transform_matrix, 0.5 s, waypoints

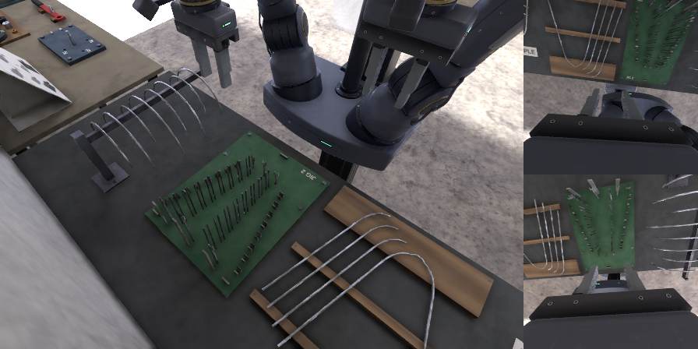R 432 -79 364, 0 6 -100, -4 -100 -6, 47. L 347 205 418, -1 0 -100, 4 -100 0, 40. Base. Camera 720 299 684, -43 -40 -81, -66 75 -1
right matrix: 0.999 -0.040 0.004 0.432 -0.040 -0.997 0.060 -0.079 0.002 -0.060 -0.998 0.364; gripper: 0.047
left matrix: 0.999 0.043 -0.006 0.347 0.043 -0.999 -0.001 0.205 -0.006 0.001 -1.000 0.418; gripper: 0.040
base: 0.000 0.000 0.000

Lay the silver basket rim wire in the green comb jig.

right matrix: 0.992 -0.121 0.041 0.459 -0.127 -0.968 0.218 0.079 0.013 -0.221 -0.975 0.242; gripper: 0.016
left matrix: 0.989 0.148 -0.001 0.355 0.148 -0.989 -0.002 0.322 -0.002 0.001 -1.000 0.274; gripper: 0.016
